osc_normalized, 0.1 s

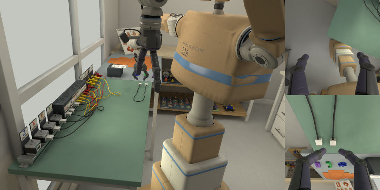R 78 -625 53, -21 -38 -90, 87 -50 1, 32, tips 0 -25 145, 0 24 146. L 377 161 363, 0 0 -100, 0 -100 0, 126, tips 0 75 146, 0 -74 147. Base. Camera 623 712 583, -36 -84 -42, -93 37 5

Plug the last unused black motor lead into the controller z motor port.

[0.001, 0.002, -0.067, 0.001, 0.000, 0.021, 0.50, 0.000, 0.000, 0.000, 0.000, 0.000, 0.000, 0.000, 0.000, 0.000, 0.000, 0.000, 0.000, -1.00, 0.000, 0.000, 0.000, 0.000, 0.000, 0.000, 0.000, 0.000, 0.000]
